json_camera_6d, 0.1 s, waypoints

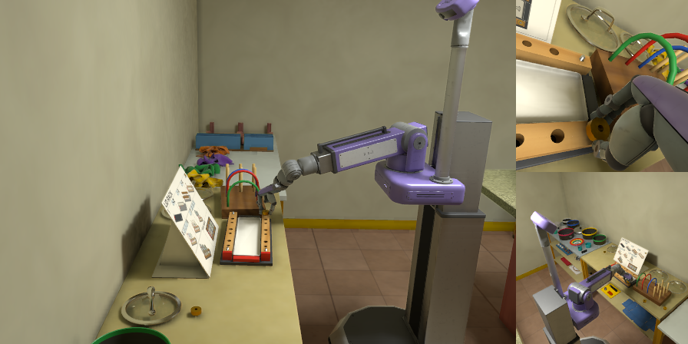R 30 165 2055, -3 96 29, -79 -20 58, 20, tips 6 28 121, 25 62 123, 7 64 122, -8 28 67, -16 31 58. Base. Camera 1659, 2 -96 -29
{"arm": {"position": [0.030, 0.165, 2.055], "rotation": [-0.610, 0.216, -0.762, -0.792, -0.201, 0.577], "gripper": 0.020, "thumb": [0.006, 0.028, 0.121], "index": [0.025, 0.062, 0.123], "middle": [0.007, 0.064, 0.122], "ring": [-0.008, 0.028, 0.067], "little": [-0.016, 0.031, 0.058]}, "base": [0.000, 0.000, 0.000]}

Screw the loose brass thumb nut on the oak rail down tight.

{"arm": {"position": [0.030, 0.165, 2.056], "rotation": [-0.619, 0.219, -0.754, -0.785, -0.200, 0.586], "gripper": 0.006, "thumb": [0.022, 0.044, 0.116], "index": [0.022, 0.055, 0.121], "middle": [0.006, 0.058, 0.120], "ring": [-0.008, 0.028, 0.063], "little": [-0.016, 0.031, 0.058]}, "base": [0.000, 0.000, 0.000]}
